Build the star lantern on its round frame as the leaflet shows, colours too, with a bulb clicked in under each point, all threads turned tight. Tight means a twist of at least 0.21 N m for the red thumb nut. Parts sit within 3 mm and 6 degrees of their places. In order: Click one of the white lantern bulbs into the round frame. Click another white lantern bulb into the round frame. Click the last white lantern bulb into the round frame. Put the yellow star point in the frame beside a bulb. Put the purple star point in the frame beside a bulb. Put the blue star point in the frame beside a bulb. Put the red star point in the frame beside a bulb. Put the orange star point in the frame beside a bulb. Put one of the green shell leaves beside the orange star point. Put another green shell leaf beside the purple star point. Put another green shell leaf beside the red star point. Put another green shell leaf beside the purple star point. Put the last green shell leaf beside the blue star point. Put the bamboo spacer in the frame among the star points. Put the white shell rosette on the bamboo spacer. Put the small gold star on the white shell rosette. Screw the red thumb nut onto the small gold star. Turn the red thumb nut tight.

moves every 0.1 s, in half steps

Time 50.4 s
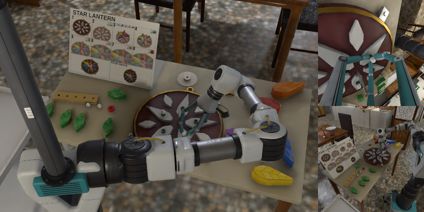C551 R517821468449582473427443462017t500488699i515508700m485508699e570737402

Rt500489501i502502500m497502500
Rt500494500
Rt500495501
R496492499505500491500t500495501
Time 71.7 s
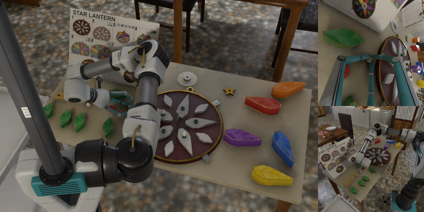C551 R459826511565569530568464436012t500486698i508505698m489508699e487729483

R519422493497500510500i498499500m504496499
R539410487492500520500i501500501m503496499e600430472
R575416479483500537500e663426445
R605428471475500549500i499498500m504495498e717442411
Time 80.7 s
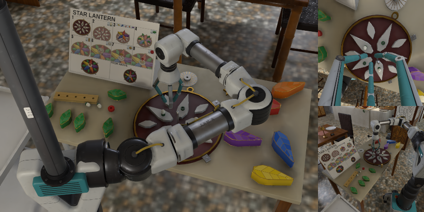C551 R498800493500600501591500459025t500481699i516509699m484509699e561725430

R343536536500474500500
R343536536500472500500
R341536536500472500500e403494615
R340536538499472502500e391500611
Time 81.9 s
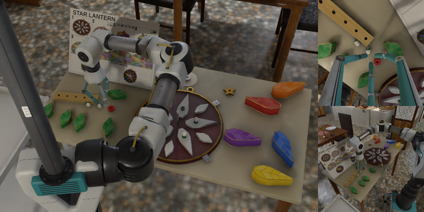C551 R427818512501600500600499502025t500481699i516509699m484509699e507727478

hold
R494500500502498501500
hold
hold
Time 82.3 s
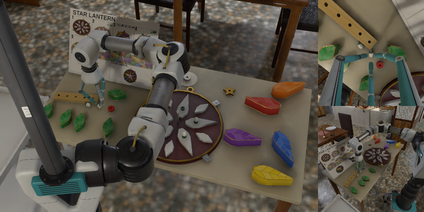C551 R425818512500600500600500503025t500481699i516509699m484509699e505728479

hold
hold
R499518498
R499536498
R499548498
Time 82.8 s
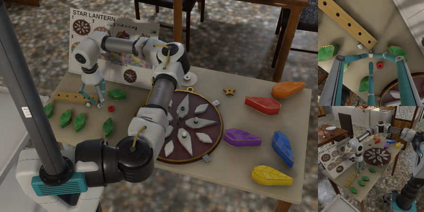C551 R425820512500600500600500504025t500481699i516509699m484509699e505729479

R498544499e495520503
R499528498
hold
hold
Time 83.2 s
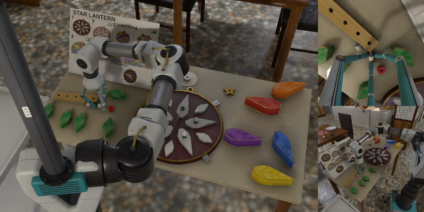C551 R425827512500600500600500504025t500481699i516509699m484509699e504732479

Rt500502500i498499500m502499500
Rt500505500i496498500m504498500
Ri496498500m504498500
Rt500505500i496498500m504498500
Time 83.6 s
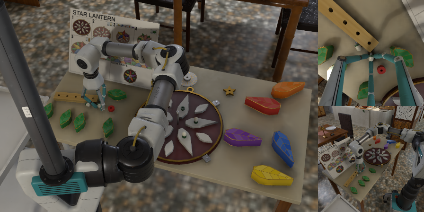C551 R425827512500600500600500504017t500485700i514508700m488507699e504731479

Rt500499500i500499500m504498500
Rt500499500m504497500
Rt500505498i495497498m504497498
Rt500508498i492495497m505497497
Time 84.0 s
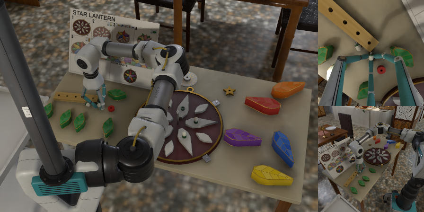C551 R425827512500600500600500504015t500485699i513508699m491505699e504731479

Rt500506499i493496498m503498498
Rt500503499i495496498
Rt500503499
Rm503499499
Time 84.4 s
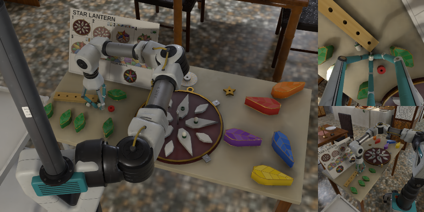C551 R425827512500600500600500504013t500486699i512508699m491505698e504732479

hold
hold
R499478498
R500458494
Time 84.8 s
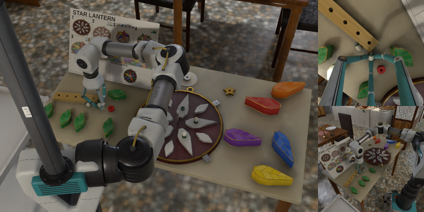C551 R425827512500600500600500504013t500486699i512508699m491505698e504731479

R505450476500496500500
R512460453498492499500
R518492434497488497500
R521520429497488497500
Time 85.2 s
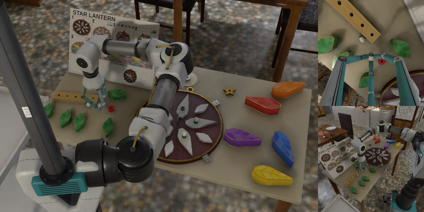C551 R427821505500600499600500508013t500486699i512508699m491505698e508728478

R515536444497490497500
R508534467
R502522486
R500516494
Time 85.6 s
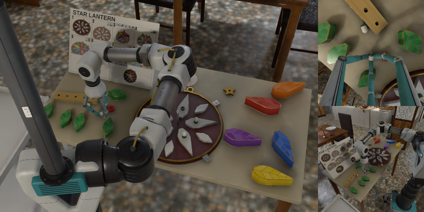C551 R429826500501600498599499511013t500486699i512508699m491505698e510730477

hold
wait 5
R498500499
hold
hold
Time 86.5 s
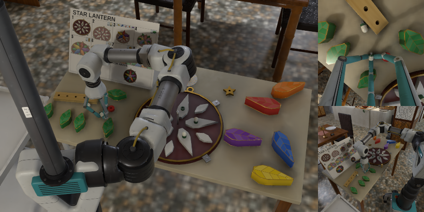C551 R429827499501600498599499511013t500486699i512508699m491505698e510731477

Rt500502499i498498499m502500499
Rt500499500i501500500m501500500
Rm499500500
Rt500498500i502501500m498501500
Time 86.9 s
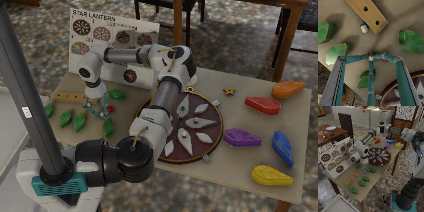C551 R429827500501600498599499511014t500486699i513508699m490506699e510731477

R499500498t500497500i502501500m498501500
Rt500496500i503501500m497502500
Ri503502501m498501500
Rt500497501i503502501
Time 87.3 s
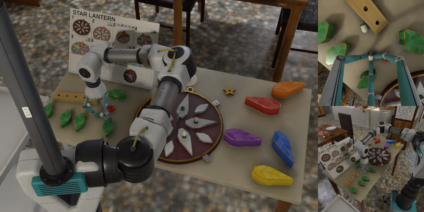C551 R429827499501600498599499511020t500483699i514509698m487508699e510731477

R499482498502498501500i503502501
R501452498505492504500t500498501
R501436496516478509500i501500500m499501500e541464481
R502446492532456518500i499499500m498501501e566468468
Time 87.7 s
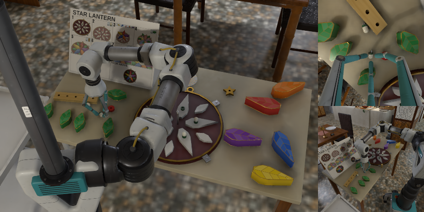C551 R429822500499600501599500515023t500481700i517511699m487508699e512728476

R505470489547436523500m497501501e584480456
R505490489558424522500
R505498489564422517500m499501500
R503504489569422512500
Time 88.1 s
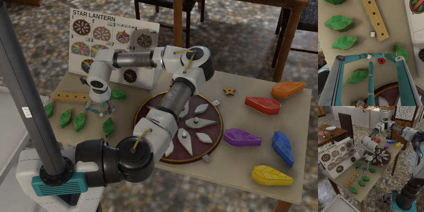C551 R429818500482595527585501552024t500481700i516510699m484509699e526726469

R503504489571426507500i501500500
R503506490572432503500
R500502492565444501500
R498502493552460499500
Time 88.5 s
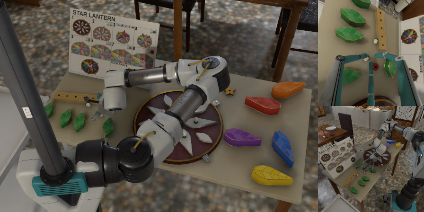C551 R428818501464578551559477577025t500481700i517510699m484509699e538730461

R497498495536476498500
hold
hold
hold
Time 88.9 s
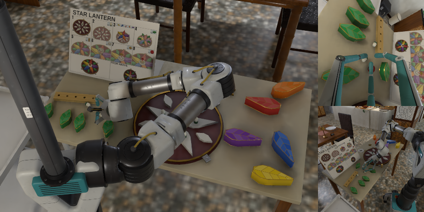C551 R428818501458569559551464578025t500481700i517510699m484509699e540733458

hold
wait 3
R497518497e498508501
R495538496e492520506
R495550496
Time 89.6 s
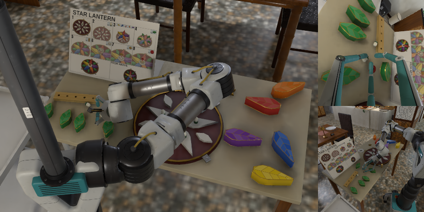C551 R428820501459569559551464578025t500481700i517510699m484509699e539734459

R497544497500502500500
R497528497
hold
hold
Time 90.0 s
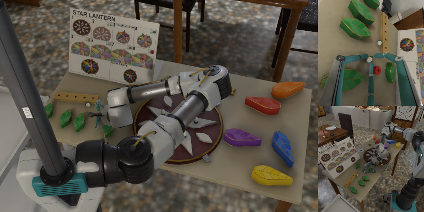C551 R427826500459569559551464578023t500483699i517510699m485510699e538738460

Rt500501501i498499500m502498500
Rt500503501i496498500m503497500
Rt500503501m503497500
Rt500499500i496497500m499500500
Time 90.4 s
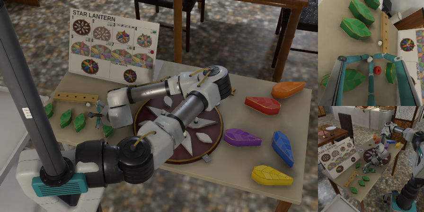C551 R427826500459569559551464578018t500486699i514508699m487509699e538738460

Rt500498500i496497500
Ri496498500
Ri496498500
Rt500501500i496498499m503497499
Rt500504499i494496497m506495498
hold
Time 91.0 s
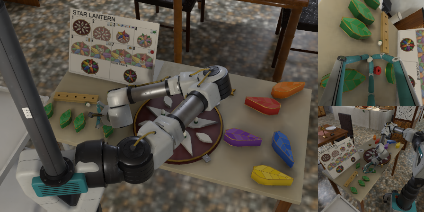C551 R427826501459569559552464578013t500487699i510505699m488508699e538738460

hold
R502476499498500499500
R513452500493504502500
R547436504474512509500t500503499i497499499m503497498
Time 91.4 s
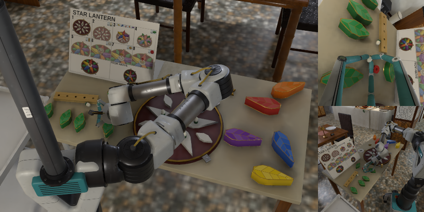C551 R429822501459570558553466578012t500486699i507504698m488508699e539736459

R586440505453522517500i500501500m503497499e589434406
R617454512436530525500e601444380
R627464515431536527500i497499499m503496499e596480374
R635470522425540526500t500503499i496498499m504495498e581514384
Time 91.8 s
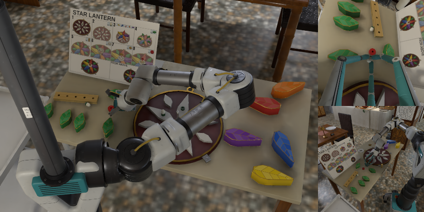C551 R445817501459581542566495575012t500487698i507504698m488508699e553727443

R644474522420544524500t500504499m505495498e563530402
R652476521415548520500e539524432
R655476519412550515500t500503500i500499500m504496499e522512461
R656478518412550509500m503496499e505504491
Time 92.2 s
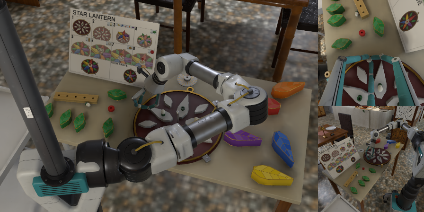C551 R470814503456589513581533548011t500487699i506504698m488508699e561731430

R656480518411550503500t500503499e490500520
R656480518411550496500e477498543
R656482516411550490500t500504498i498499499m505496498e462494564
R649490518415548485500m505495498
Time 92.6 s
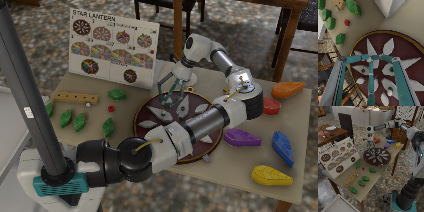C551 R499811504454586476589546496010t500487699i506503698m488508699e559730435

R640502515422542483500
R603520510440530484500
R561534506464518487500
R523532501
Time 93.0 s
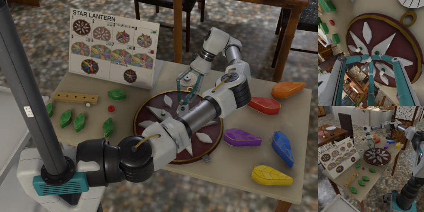C551 R516813505454578458588535469010t500487698i506503698m488508699e551733447

R505520497t500503499i499500500m503496498
R499508496i500500501m503496499
hold
hold
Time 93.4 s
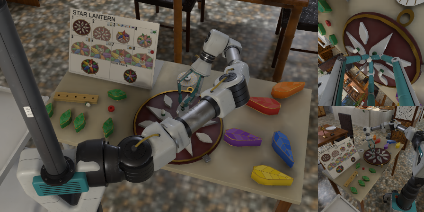C551 R517816505455578457589533467011t500487698i506504699m487508699e550734448

Ri500499499
hold
hold
hold
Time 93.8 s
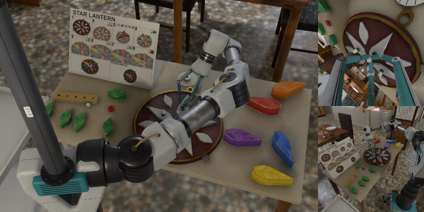C551 R517816505456579457589532468011t500487698i507503698m487508699e550734448

hold
hold
R497494497
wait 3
R497498497501500498500
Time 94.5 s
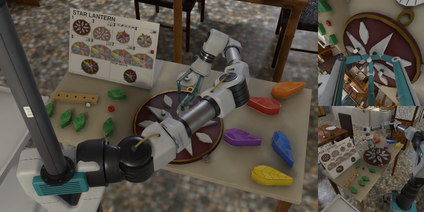C551 R516816505456579457589532468011t500487698i507503698m487508699e550734448

R497498497507500485500
R495498496514500475500
R495498496514500475500
R495502494
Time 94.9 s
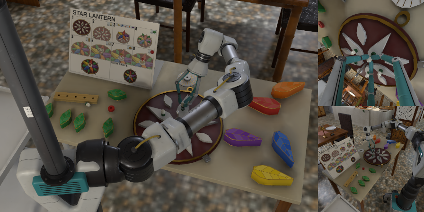C551 R517816505465585462592524469011t500487698i507503698m487508699e552731446

R497506497t500502500i500501500m504495498
R499512498
R499512498i499499500m504496498
R497512497
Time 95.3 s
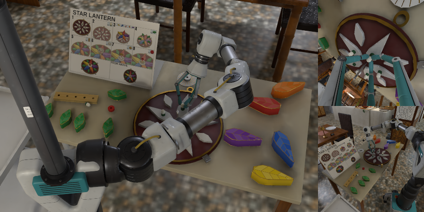C551 R517818505466586462592523469011t500486699i507504698m488507699e552731446

hold
hold
hold
R499498498t500504499m502496499
